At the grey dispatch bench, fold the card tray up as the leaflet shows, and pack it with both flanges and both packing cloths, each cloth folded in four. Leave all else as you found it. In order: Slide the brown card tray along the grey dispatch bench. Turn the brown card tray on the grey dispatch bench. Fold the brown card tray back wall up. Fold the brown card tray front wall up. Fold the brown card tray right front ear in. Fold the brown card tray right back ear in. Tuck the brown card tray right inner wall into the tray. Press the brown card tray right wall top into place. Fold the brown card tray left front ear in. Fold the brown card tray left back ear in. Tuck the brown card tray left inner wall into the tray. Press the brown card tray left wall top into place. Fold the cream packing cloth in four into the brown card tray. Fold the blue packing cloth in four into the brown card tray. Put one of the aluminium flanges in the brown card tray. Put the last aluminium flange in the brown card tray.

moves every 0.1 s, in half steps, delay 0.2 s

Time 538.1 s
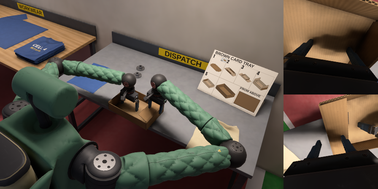C541 R521746496497600503419496559065e595708392 L482766524500600500420500560110e361713561

R499506498
hold
hold
hold
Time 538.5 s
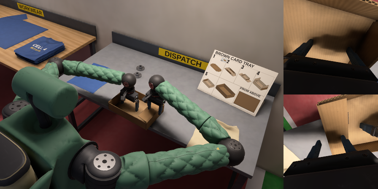C541 R520748496500600500419500559065e594708395 L482766524500600500420500560110e361713561

R497506499
R496512501499500498495
R494518502
R494520502499500498492e497506509
R494522502
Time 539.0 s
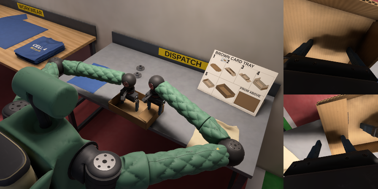C541 R520749496500600500419500559060e594709395 L482766524500600500420500560110e361713561

R496522501498500501493
R497524499
R499524498500500500492
R499522498
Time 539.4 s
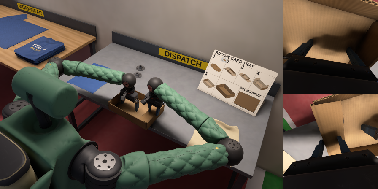C541 R519754497500600500419500559045e593711396 L482766524500600500420500560110e361713561

R501520497500500500495
R501518497
R501514497
hold
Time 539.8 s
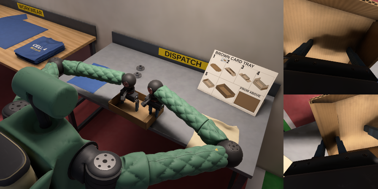C541 R519758497500600500419500559033e593712395 L482766524500600500420500560110e361713561

R499504498
hold
hold
R501506497
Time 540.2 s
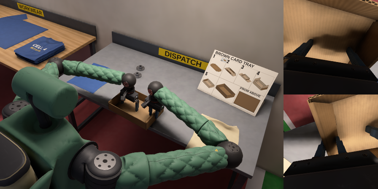C541 R519759497500600500419500559032e593713395 L482766524500600500420500560110e361713561

R501510497
R501514497
R501512497499500498500
R502512499
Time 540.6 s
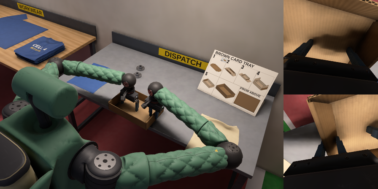C541 R520761497500600500419500559032e593714395 L482766524500600500420500560110e361713561

R502510499499500498495
R502506496
R502502496500500500492
R502500496
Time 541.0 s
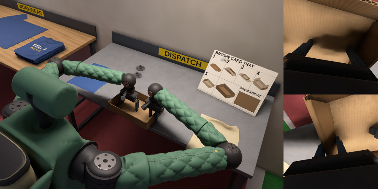C541 R520763497500600500419500559032e593715395 L482766524500600500420500560110e361713561

R504500495499500498492
R504500495499500498500
R504500495
R504500495
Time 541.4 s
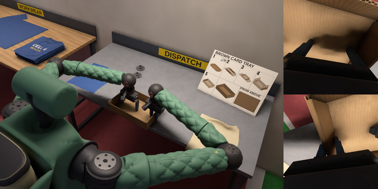C541 R520763496499600501419499559025e593715394 L482766524500600500420500560110e361713561

R504500495497500495492
hold
hold
hold
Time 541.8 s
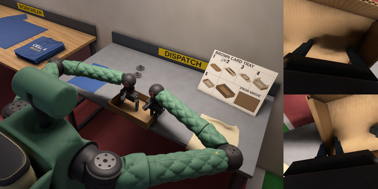C541 R521763496499600501419498559022e593715393 L482766524500600500420500560110e361713561

R504500495497500495492
hold
hold
hold
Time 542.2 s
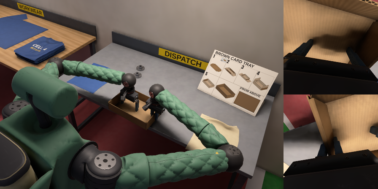C541 R521763496498600502419498559019e594715392 L482766524500600500420500560110e361713561

hold
R501500497498500497492
R502498496
hold
R501496497
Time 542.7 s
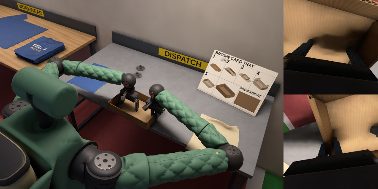C541 R521763496499600501419498559017e594715392 L482766524500600500420500560110e361713561

R501496497498500497494
R501496497498500497494
R499496498
R497496499498500497495
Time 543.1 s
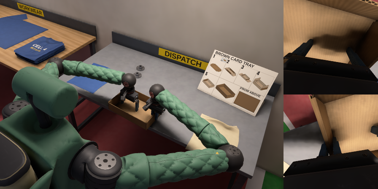C541 R521763495499600501419499559013e594715392 L482766524500600500420500560110e361713561

hold
R496496501499500498497
hold
R497496499500500500497
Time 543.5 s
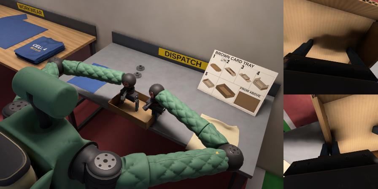C541 R522763495500600500419500559009e594714393 L482766524500600500420500560109e361713561

R496496501500500500497
R496498501500500500497
R496500501501500502497
R496502501501500502497
R496504501500500500503
R496506501
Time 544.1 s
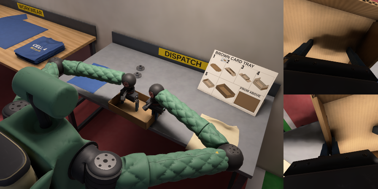C541 R522763495501600500419500559009e594715393 L482766524500600500420500560109e361713561

hold
R500504500
hold
R499504498
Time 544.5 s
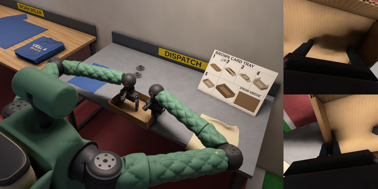C541 R521763495500600500419500559012e593715393 L482766524500600500420500560109e361713561

R499504498
hold
hold
R497500499500500500497
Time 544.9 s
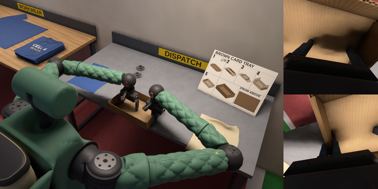C541 R521764495500600500419500559013e593715393 L482766524500600500420500560109e361713561

R497498499500500500497
R497498499499500498497
R497498499499500498497
hold
hold
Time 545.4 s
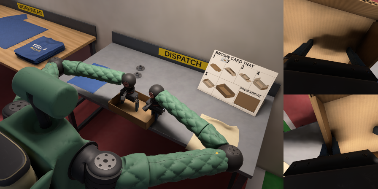C541 R521764495500600500419500559011e593715393 L482766524500600500420500560109e361713561

R497498499500500500497
hold
R496500501
R496502501
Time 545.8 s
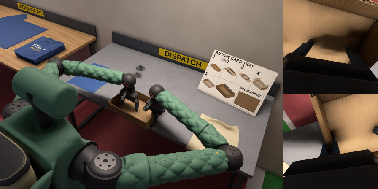C541 R522764495500600500419500559009e593715392 L482766524500600500420500560109e361713561

R496504501
R496506501
R496508501
R496510501
R496512501
R496514501
R496516501
R496518501
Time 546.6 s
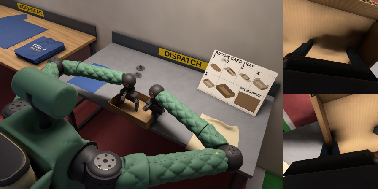C541 R522764495500600500419500559009e593715393 L482766524500600500420500560109e361713561

R496518501
R496520501
hold
hold
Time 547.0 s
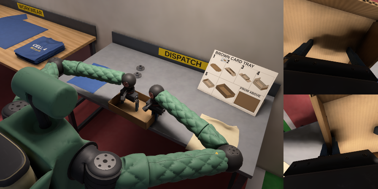C541 R522764495501600500419500559009e593716393 L482766524500600500420500560109e361713561

hold
hold
R496514501 L499496498
R496510501 L499480498500500500491
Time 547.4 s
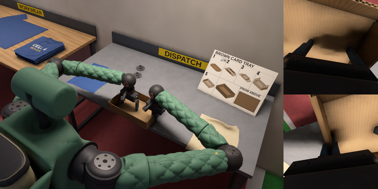C541 R522764495501600500419500559009e593716393 L482766524500600500420500560109e361713561

R496506501 L499456498
R497502499e497496507 L496436498500500500483
R497498499e497498507 L497428499500504500500
Re497500507 L501426502500510500493
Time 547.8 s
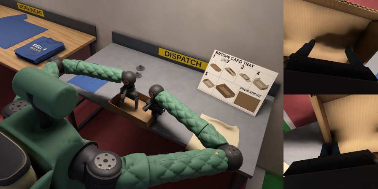C541 R521764496501600500419500559009e593716393 L482760524500600500420500559093e361711561

R500496500 L502432503500516500500
R501496502 L504438507500522500496
R504498507 L504454509500522500500
R507498514 L505466511500520500497
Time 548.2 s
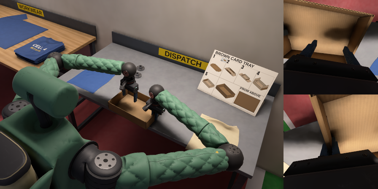C541 R522764496500600500419500559009e594714393 L482746525500600500425500566082e362703562

R511498519 L504476509500520500500e510486501
R512498521499498498500 L505478511500520500497
R516498523 L506478513500520500500
R517496525500498500500 L506480513500520500500
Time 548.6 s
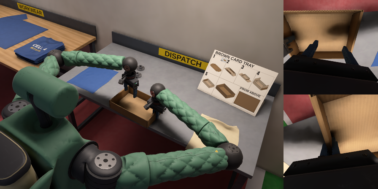C541 R524764499500600500419500558009e593714394 L484739527500600500437500577076e363699562

R519498528 L506482513500522500500
R519498528 L507482514500522500496
R517498529500498500500 L506484516500522500500
R516498528 L507486517502522499500
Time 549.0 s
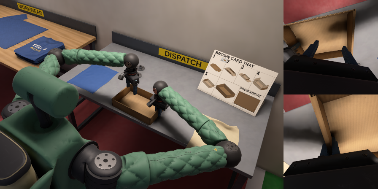C541 R528764505500600500418500557009e593714396 L485735530500600500450500587072e365697562

R517498525 L508488519502522499500
R514498522 L508490519500522500500
R512498518 L507494517500522500500
R508496516499498498500 L507496517500522500497
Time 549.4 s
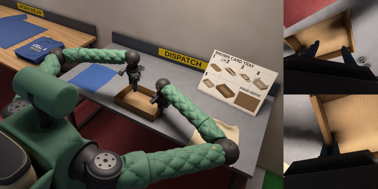C541 R532764511500600500417500556009e592714400 L487733534500600500465500594072e366696562

R505496511 L504496514500518500497
R502498506500500500500 L504496509500512500500
L501496504
hold
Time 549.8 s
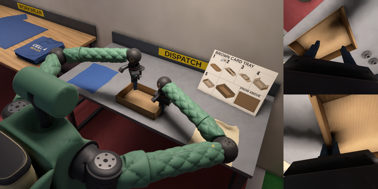C541 R534764514500600500417500555009e591714402 L489732538500600500479500598069e367696562

hold
L499498498
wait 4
L497498499
hold
hold
hold
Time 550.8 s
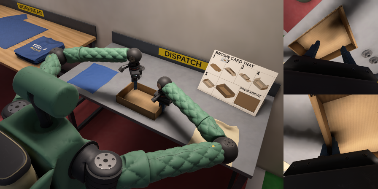C541 R534764515500600500417500556009e591714402 L489732539500600500480500598069e367696562

R499496498500500500513
R497494499500500500517
R497490499
R497482499
R497466499e498486511
R497450499e499476513
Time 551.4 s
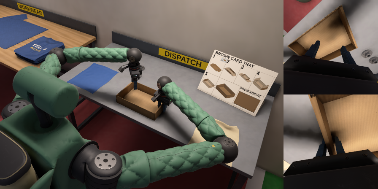C541 R534763515500600500417500556026e591714402 L489732539500600500480500598069e367696562

R499438498
R499440498499500498488
R499452498
R497466499500500500474
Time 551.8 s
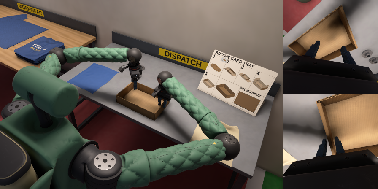C541 R534753515500600500417500556026e591709403 L489732539500600500480500598069e367695562

R499482498
R499494498
R499504498
R499510498
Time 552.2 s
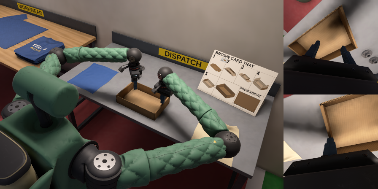C541 R534747515500600500417500556000e591706403 L489732539500600500480500598069e367695562

R499510498
R497510499
R497506499
R499506498
